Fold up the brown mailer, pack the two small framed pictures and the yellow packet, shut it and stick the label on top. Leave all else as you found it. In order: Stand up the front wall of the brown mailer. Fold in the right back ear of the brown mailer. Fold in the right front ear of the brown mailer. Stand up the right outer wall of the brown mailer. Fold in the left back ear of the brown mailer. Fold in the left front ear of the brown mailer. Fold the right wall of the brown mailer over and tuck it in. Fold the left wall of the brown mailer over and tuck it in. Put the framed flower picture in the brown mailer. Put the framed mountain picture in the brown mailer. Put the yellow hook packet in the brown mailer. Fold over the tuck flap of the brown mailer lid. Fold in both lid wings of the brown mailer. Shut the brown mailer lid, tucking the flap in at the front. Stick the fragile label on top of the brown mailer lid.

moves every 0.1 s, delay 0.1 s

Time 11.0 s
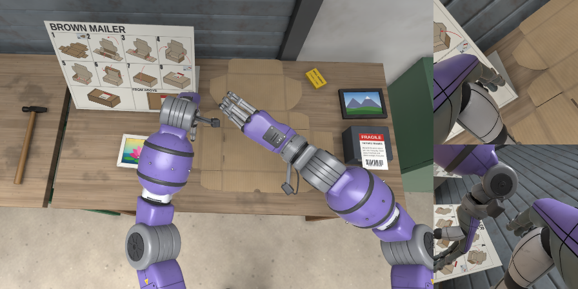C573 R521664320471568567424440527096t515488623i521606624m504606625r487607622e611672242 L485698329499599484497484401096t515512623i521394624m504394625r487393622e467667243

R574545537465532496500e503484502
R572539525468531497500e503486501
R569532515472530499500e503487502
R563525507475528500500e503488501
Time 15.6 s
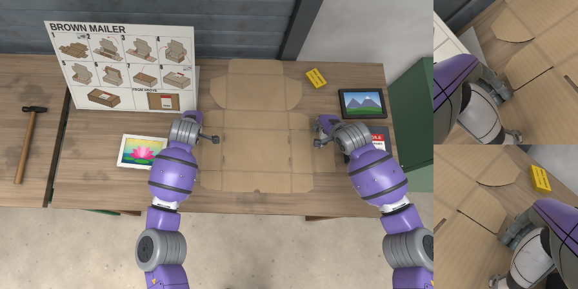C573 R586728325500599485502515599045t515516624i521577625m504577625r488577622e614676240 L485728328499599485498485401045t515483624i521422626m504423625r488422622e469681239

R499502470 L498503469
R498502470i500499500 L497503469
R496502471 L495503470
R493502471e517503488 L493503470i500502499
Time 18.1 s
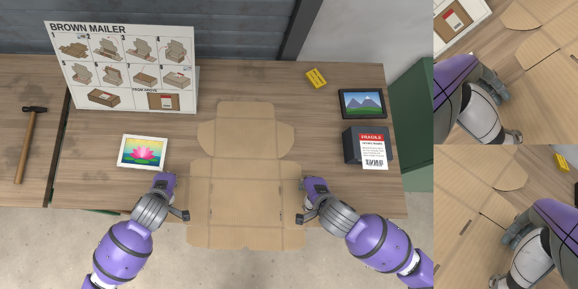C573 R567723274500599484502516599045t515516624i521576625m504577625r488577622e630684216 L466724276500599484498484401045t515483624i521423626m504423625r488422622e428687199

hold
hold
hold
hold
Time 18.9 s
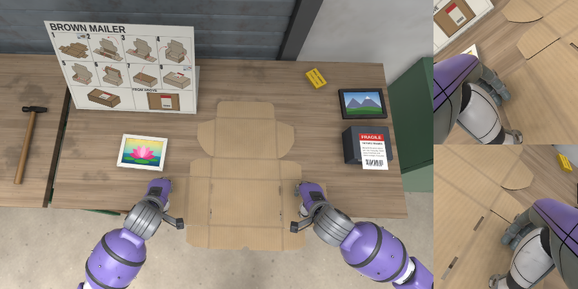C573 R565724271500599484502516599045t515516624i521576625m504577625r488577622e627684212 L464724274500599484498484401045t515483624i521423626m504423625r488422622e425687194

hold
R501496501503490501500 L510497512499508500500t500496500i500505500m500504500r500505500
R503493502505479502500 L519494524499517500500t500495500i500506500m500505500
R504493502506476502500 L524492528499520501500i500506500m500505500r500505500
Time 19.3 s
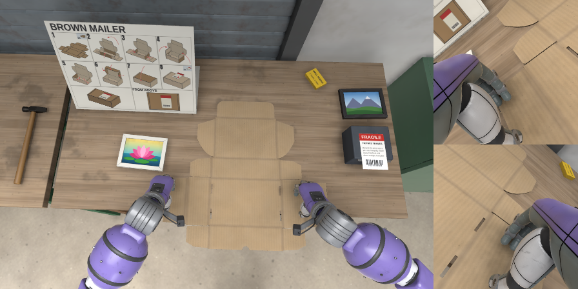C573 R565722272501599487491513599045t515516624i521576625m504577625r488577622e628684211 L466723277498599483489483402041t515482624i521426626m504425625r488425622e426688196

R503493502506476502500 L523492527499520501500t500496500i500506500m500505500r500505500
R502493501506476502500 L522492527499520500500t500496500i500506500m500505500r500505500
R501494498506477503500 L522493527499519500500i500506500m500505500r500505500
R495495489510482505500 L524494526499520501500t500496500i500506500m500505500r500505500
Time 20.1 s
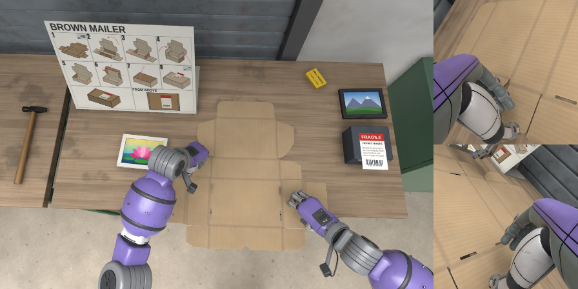C573 R560718262488597519445477580045t515516624i521576625m504577625r488577622e642684195 L486719298486598483435478427018t515473624i521441626m504438625r488437622e450682222

R472504452520500515500 L523507505499520502500t500495500i500506500m500505500r500505500
R472507456520500515500e495536452 L523508504499520502500t500495500i500506499m500505500r500505500
R473512461519500514500e486540447 L523508504499520502500t500495500m500505500r500505500
R477521469515500511500 L522508503499519502500t500495500m500505500r500505500
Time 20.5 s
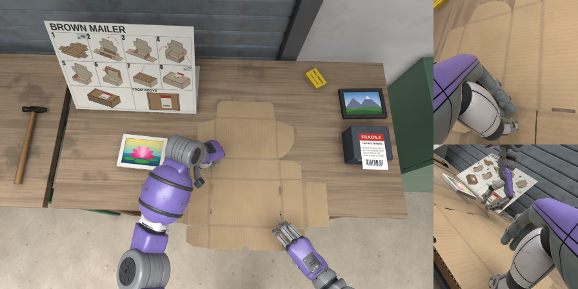C573 R547720243467582547453443567045t515516624i521577625m504577625r488577622e644696175 L496722300478597487417474451006t515467624i521448625m504444625r488443622e460679228

R480529477510501507500 L521509503500518502500t499495500i500501500m500505500r500505500
R486525493505501504500 L513514502500511501500t499495500
R491515508 L504517501t500495500
R494507516500500500500 L500516501t500495500
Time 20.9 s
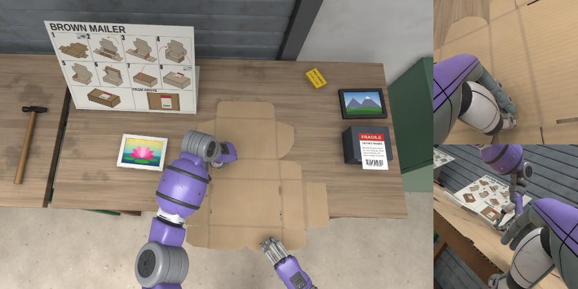C573 R540729237460572557459430559045t515516624i521576625m504577625r488577622e634711156 L503727301474596491409472469000t515462625i521449625m504449625r488449622e471677232

R495502517 L500512501t501491497i499505498m500503499
R495500517 L498513500t502487495i499506498m500503498
R494500517 L497515500t501494498i500500501m499500500
R496500511 L496515500t502495498m500499501
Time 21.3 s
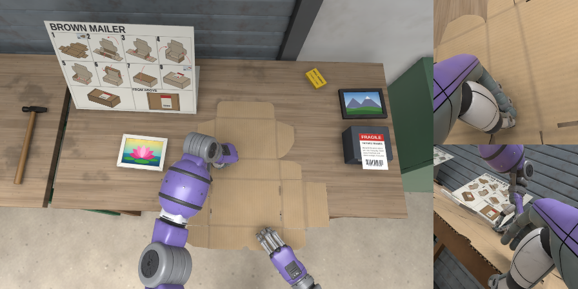C573 R537730244460572557459430559045t516516624i521576625m504577625r488577622e630714161 L504729302474596492409473469000t513462625i520455623m504453624r488449622e473677232

R499500505t499501500 Lt502494498i501496501
Rt499502500 Lt504480493i500502499m500501500
Lt506466485i499509495m500504498
R500497503 Lt507459479i498514492m501506496
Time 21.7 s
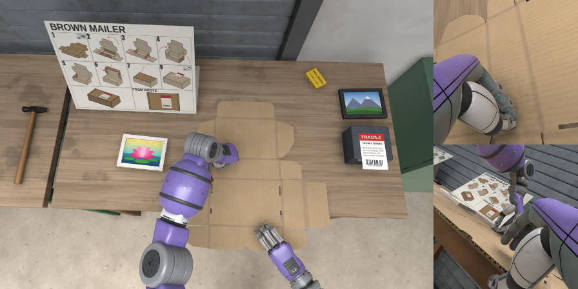C573 R537730245461572557459430559046t516515624i521576625m504577625r488577622e629714164 L504730302474596492409473469000t513463625i521456623m504454623r488450622e473677232

R500484503t499502500 Lt507461479
R499470504t499503500e510487520
R499463505e511485526
R499463507 L495513499499500500500
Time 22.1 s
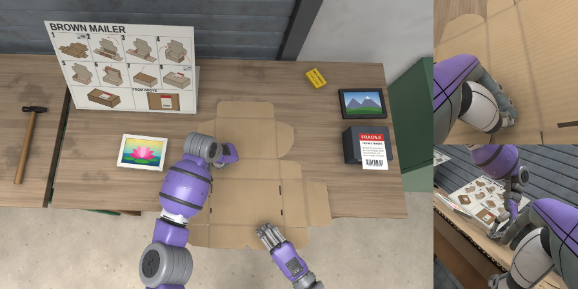C573 R537721246461572557459430559045t515517624i521576625m504577625r488577622e632711168 L504729302474596492409473469000t513460624i521456623m507453623r488449622e473677232

R499463511
R500464514
R500464518
R500466520
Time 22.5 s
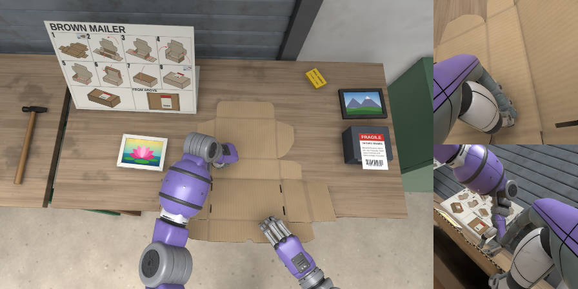C573 R537705250461572557459430559044t515517624i521576625m504577625r488577622e634706180 L504729302474596492409473469000t513460624i521456623m507453623r488449622e473677232

R500469523e501480530
R500471526
R501472529t500502500
R500477525
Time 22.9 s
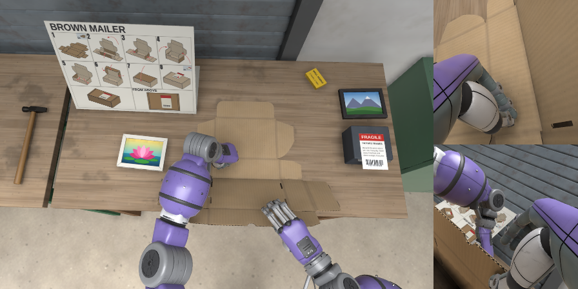C573 R537691260461572557459431559045t515516624i521576625m504577625r488577622e634698193 L504729302474596492409473469000t513460624i521456623m507453623r488449622e473677232

R499497505
R499518483
R499529474t500503500
R499532475
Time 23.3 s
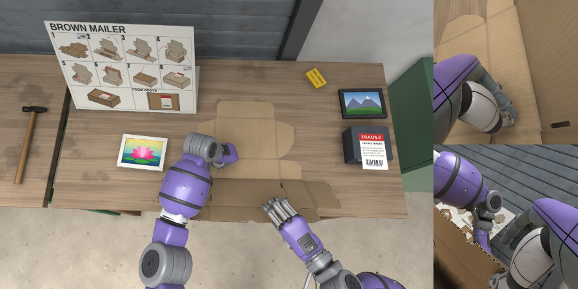C573 R537692259461572557459431559044t515517625i521577625m504577625r488577622e633697194 L504729302474596492409473469000t513460624i521456623m507453623r488449622e473677232

R499534479t499502500
R499536482e502514471 L495512499
R499537485 L495506499
R499537489 L495498498499499500500
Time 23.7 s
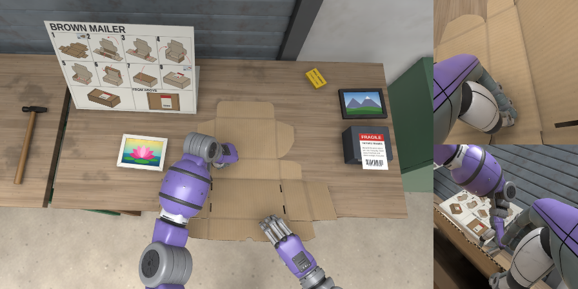C573 R537707249460572557459430559043t515518625i521577625m504577625r488577622e634705181 L504729302474596492409473469000t513460624i521456623m507453623r488449622e473677232

R499538491t500499500 L495487496500497497500t507464480
R500537494 L498476494502494493500
R500537496t501498500 L500470490504491490500
R501534497 L502471487505489488500e465512484
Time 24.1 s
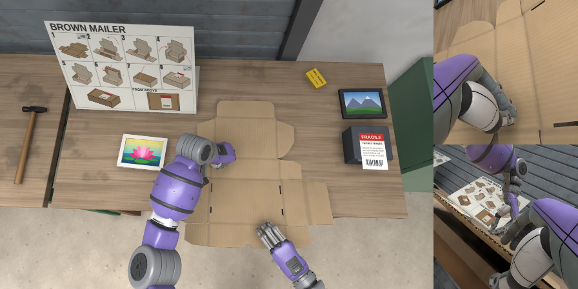C573 R537723246460572557459430559043t514518625i521577625m504577625r488577622e632711169 L503722300481598493409480463000t513459624i521455623m507451624r488449622e467679230

R507519486 L506479483506485488500
R514502474499500500500e515490476 L511489479507481489500
R521488479496500497500 L514495477507480491500t506468483i498514493m498507497
R526481493491500494500 L515496477507480491500t504476488i499509495m497504498
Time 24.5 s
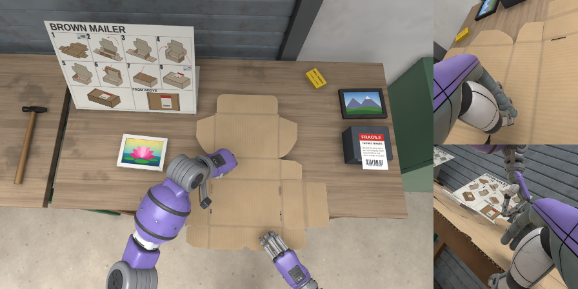C573 R541729238461573556459432560045t515517625i521577625m504577625r488577622e633711159 L507714292498600501419499441000t513459624i521455623m507451624r488449622e452687221

R530477509486500491500 L516498479508481490500t503485493i500504498m497502499
R533476521483500488500 L516501480509483490500t502494497i500499500m498499500
R536478528481501487500 L518505480512485489500t501503500i498494502m499499501
R538483532481502487500 L520509480515487489500m500499501
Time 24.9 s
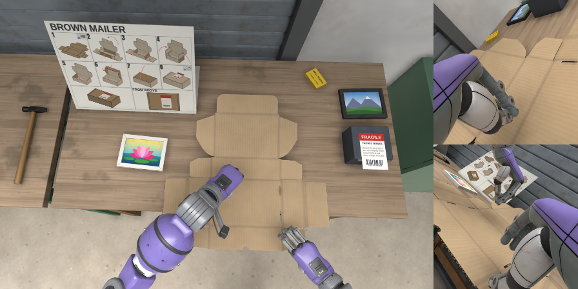C573 R555720243473588539450452572045t515517625i521577625m504577625r488577622e647692172 L514713284510598516440519422000t513456622i523453624m503449624r488449622e446697210

R539487534481503488500 L521511480517488490500
R539488535481503489500 L522512480517488490500t501500500
R537490535481503489500 L522512481517488490500
R535490536482502490500 L522514482516488490500m500501500
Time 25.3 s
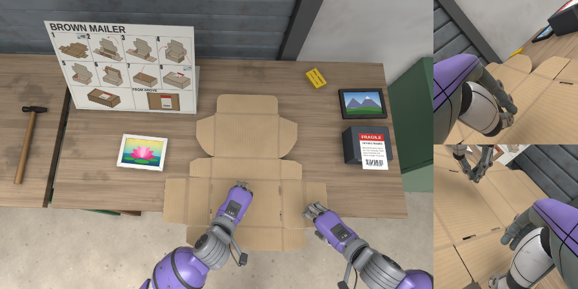C573 R573714258492599514448484584045t515517625i521577625m504577625r488577622e650676184 L524718276520588543460547421000t513458622i522450625m503448625r488449622e448712195

R525491534491497495500 L517517488512493493500i500501500
R516494534500492500500 L512521494508498497500t501499500
R512496534504490503500 L509523497505500499500
R511496534505490504500 L507521497503500499500
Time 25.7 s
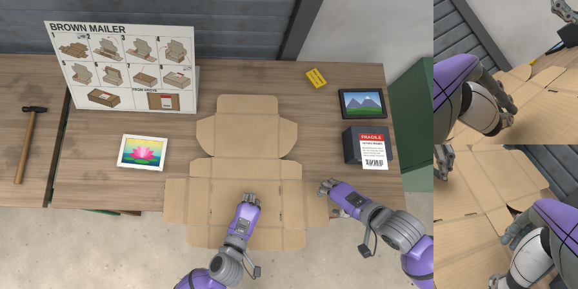C573 R583711273497600503442496581045t515517625i521577625m504577625r488577622e646674194 L530725272523578558471562427000t513458622i522450625m503449626r488449622e459724178

R512496535506490504500 L504516498m501501499
R512496535505490503500 L502512500t502499500
R512496535505490503500 L500512500500500500500t502494499i499505498m501503498
R511498533505491503500 L500514501t504483493i498513494m501508496
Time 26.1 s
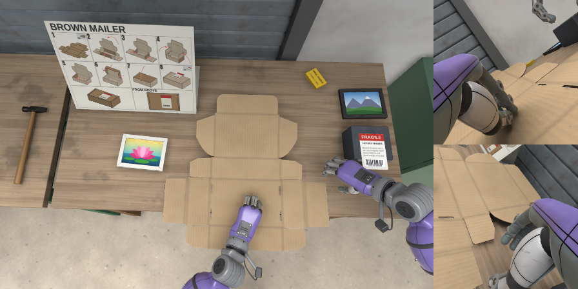C573 R588709288490599508430487570045t515517625i521577625m504577625r488577622e641675201 L532729271524576560472565429000t513454621i523449626m504448626r488449622e462726173

R508499520503495502500e490498512 Lt505474485i497521489m501512493
R503500508 Lt505478488i496519491m501513494r500504500
R501500502 L500511501t504484492i496514494m501511496
Lt504489495i499512495m500510497
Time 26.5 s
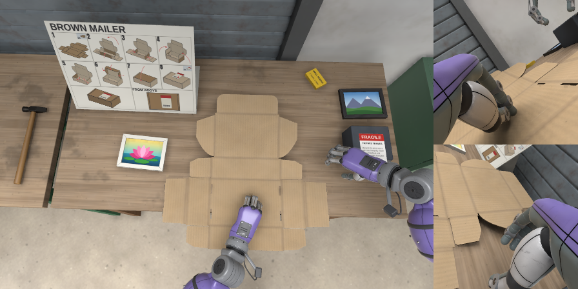C573 R591708295487598511426483565045t515517625i521577625m504577625r488577622e637675206 L532730271524575561472566430000t512450620i520451625m504447625r487451622e463726172

Lt505493498i501509496m500509497r501503498
Lt506498500i502506498m500508497r501503498
R500501502 Lt504502502i498503499m501507498r500502499
Lr499500500
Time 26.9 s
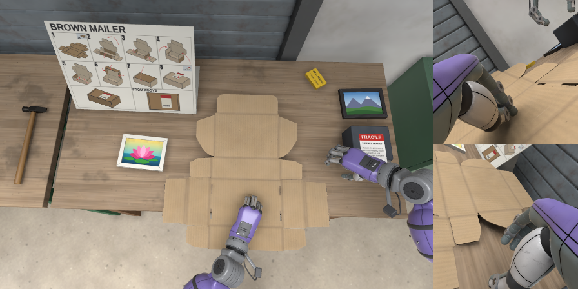C573 R591708295487598511426483565045t515517625i521577625m504577625r488577622e637675206 L532730271524575562472566430000t512450621i522451625m503446627r488453621e463726172

R500501502
Lr500501500
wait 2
Rt504502500i500504500m500501500
Rt529517498i501520499m500513503r500505501
Rt549539485i503542491m500539500r499517500
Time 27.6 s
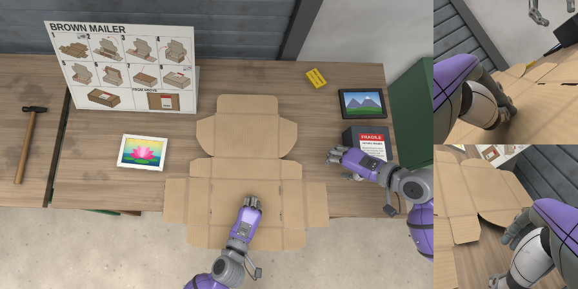C573 R591709295487598511426483565045t516517625i521577625m504577625r488577622e637675207 L532730271524575562472566430000t512450621i521450625m503446627r487453622e463726171

Rt548559468i505557476m500561488r496548491
Rt520566456i505545474m500559476r496553483
Rt489555460i503522484m500538477r496545477
Rt489529477i501507493
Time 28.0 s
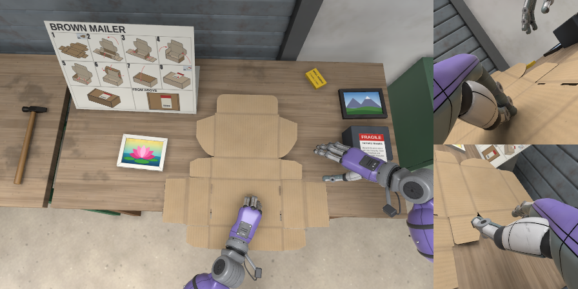C573 R591709295487598511426483565047t573573597i526634606m504636617r484621616e637675207 L532730271524575562472566430000t512450621i521450625m503446627r487453622e463726171

Rt489512491i500504496m500506494r499511490 Lt503503500i500504499
Rt496503498 Lm501506497
R500513504501502501500t496502500
R499535511502505502500 Lt503502501
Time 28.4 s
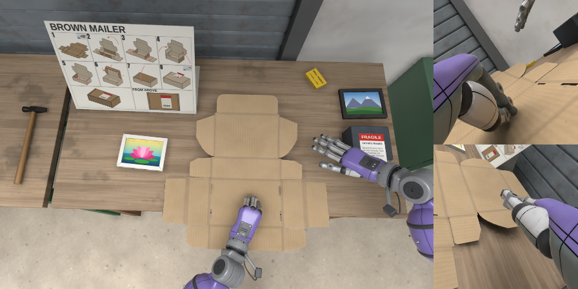C573 R591709295487598511426483565030t558603574i527643598m504653602r482645598e637675207 L532730271524575562472566430000t512451621i522451625m503446627r487453622e463726172

R498552515503508502500t499500501
R496555516503510503500 Li499503499
R494550515503508503500t500499500
R491539513502504501500t500499500
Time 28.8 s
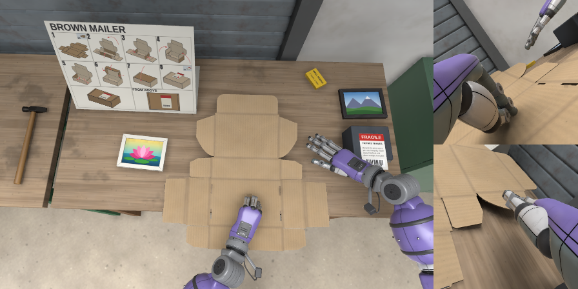C573 R590727301485597516435478572029t556604574i527644597m504654602r482645597e632684206 L532730271524575562472566430000t512451621i522451625m504447627r487453622e463726172

R487526512t499500500e484508510
R482516512t500501500
R479508513
R477504513
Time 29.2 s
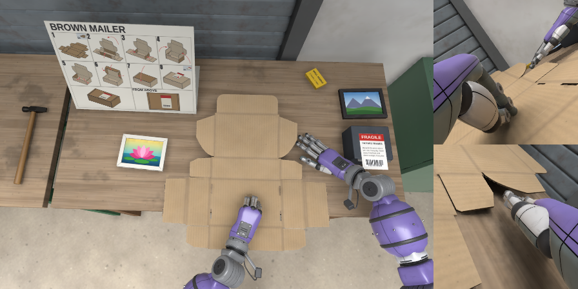C573 R584740306484597518437476574030t555604574i527644597m504654602r482645597e625689210 L532730271524575562472566430000t512451621i522451625m504446627r487453622e463727172

R477502513
R476500513i500499501
R481490510i500500499
R489473504500499499500 Lm501507497
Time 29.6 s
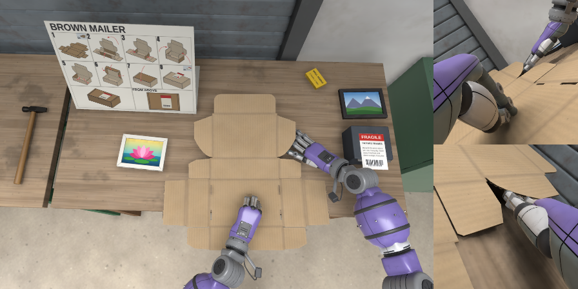C573 R575741311484597518438476574029t555604575i526643598m504654602r482645597e616689216 L532730271524575562472566430000t512451621i522451625m504446627r487453621e463726172

R498460500498495498500
R505455497496490496500t501500499
R509455495495486495500i501501499 Lm500507497
R510456492494484494500
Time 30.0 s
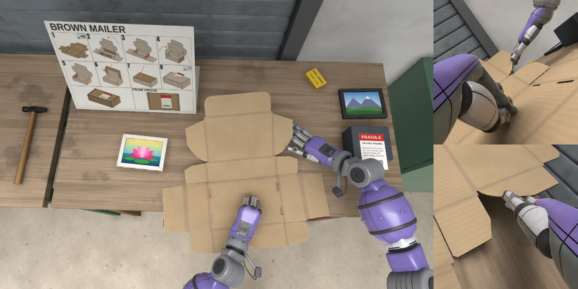C573 R573727311487598515431480570028t556604574i526642598m504654602r482645597e618683218 L532730272523575562472566430000t512451620i522450626m504446627r487453621e463726172

R510458489494483493500
R509459486494483493500t499500500i502502498e499468510
R509460483495483492500
R509462480495482492500
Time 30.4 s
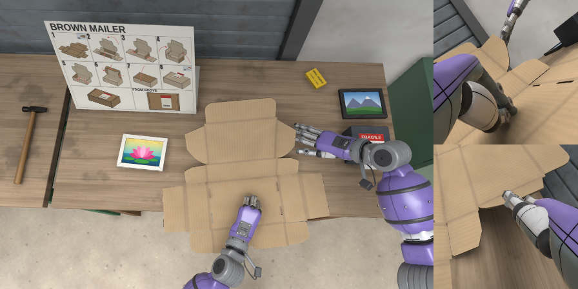C573 R578709306494600504415493552029t556604574i526642598m504654602r482645597e617670223 L532730272524575562472566430000t512451620i522450625m503446627r487453622e463726172

R507465475495481491500
R505470472496481490500i503502498
R505475467497481490500i503502498
R503483463497483492500i500499500m503501498
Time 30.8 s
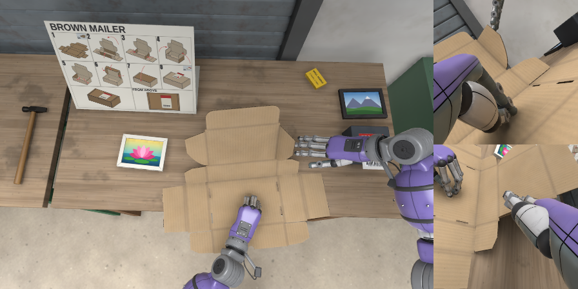C573 R582694295509600498404509528029t555604574i527644596m501652603r482645597e619661224 L532730272524575562472566430000t512451620i522450625m503446627r487453622e463726172

R502492461498489495500i499499501m501500500
R501501460499495498500e529506479
R500509459i499500500e531508475
R500513459
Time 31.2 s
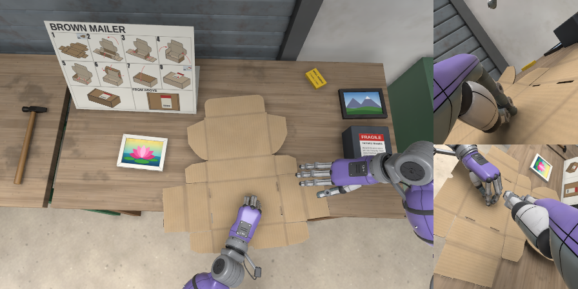C573 R583689278518598499402518510030t555604574i527644596m504653602r482645597e629661218 L532730272524575562472566430000t512451620i522450625m503446627r487453622e463726172

R500518461
R500522462
R500511485
R500491519
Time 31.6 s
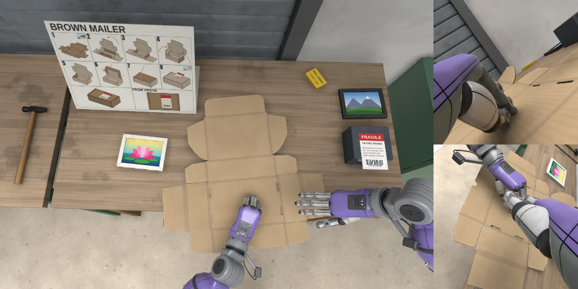C573 R583696261518598499402518510029t555604574i527643597m504653602r482645597e640666206 L532730272524575562472566430000t512451620i522450625m503446627r487453622e463727172

R500479545 Lt504502502
R502481555
R504490556500503501500
R505501553501508503500
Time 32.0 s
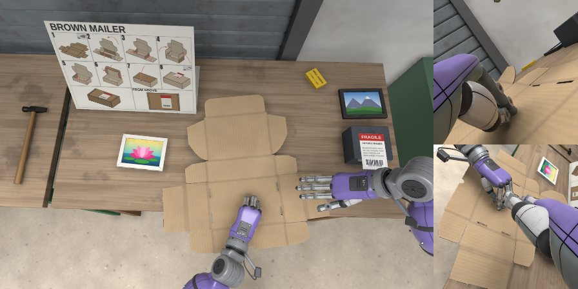C573 R583690276517599498402517510029t555604574i527643597m504653602r482645597e630662217 L532730271524575562472566430000t512451621i522450626m503446627r487452622e463727172

R505513548502514506500e476495516
R504524542503519509500
R505526531504518509500
R508524522504514507500
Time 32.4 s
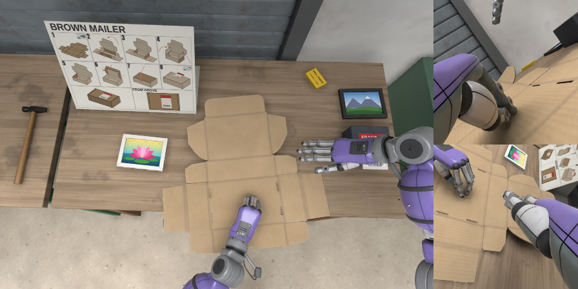C573 R584694296507600497404507529029t555604574i527643597m504653602r482645597e619660224 L532730271524575562472566430000t512450621i522450626m503446627r487452622e463726172

R512519515504510505500
R516517511503508503500
R520514508502507503500
R521511506501505502500
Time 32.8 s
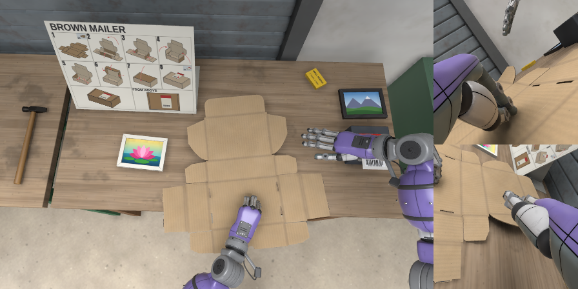C573 R588703303498600501410498545029t555604574i527643597m504653602r482645597e619665223 L532730271524575562472566430000t512450621i522450626m503446627r487452622e463726172

R522507498500504502500 L501508500
R522502485497504504500 L500502500
R523499476495504505500 L499496499
R522498473495504505500 L499490498t504501501i499505498
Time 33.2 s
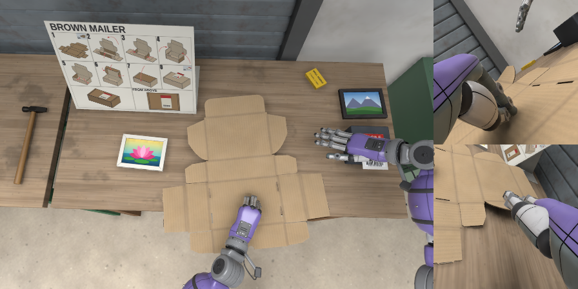C573 R598706301494600500414495551029t555604574i527643597m504653602r482645597e625668219 L532730271524576561472565430000t512451621i522450626m503446627r487453622e462726172

R517499478496503504500 L499489499499499500500t504502501i499501499m501504498r500496500
R508500490 L499494500t504501501i499501499
L499499501500500500500t504497499i499503498m501505497r500497500
Lt504495499i499505498
